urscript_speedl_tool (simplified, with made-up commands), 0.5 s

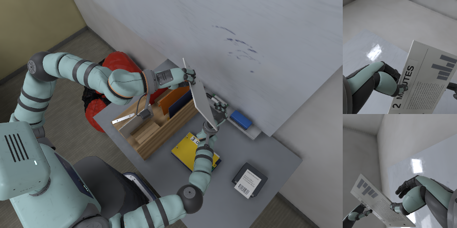R 94 647 339, -46 -88 11, 87 -43 22, 22, tips 12 22 104, 18 57 105, 4 57 105. L 18 501 357, 57 75 34, -77 63 -11, 0, tips 14 -32 104, 19 -44 105, 4 -44 106. Base. Camera 1872, -7 89 45, 100 8 0

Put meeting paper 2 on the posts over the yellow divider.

right: speedl(in_tool([0.000, 0.001, 0.066, 0.01, 0.00, 0.00]), a=5)
right: rq_move(217)
right: set_thumb([0.000, 0.010, 0.000])
right: set_index([0.000, -0.008, 0.000])
right: set_middle([0.000, -0.012, 0.000])
left: speedl(in_tool([0.000, 0.000, 0.000, 0.00, 0.00, 0.00]), a=5)
left: rq_move(255)
left: set_thumb([0.000, 0.000, 0.000])
left: set_index([0.001, 0.002, 0.000])
left: set_middle([0.000, 0.000, 0.000])
set_base([0.000, 0.000, 0.000])
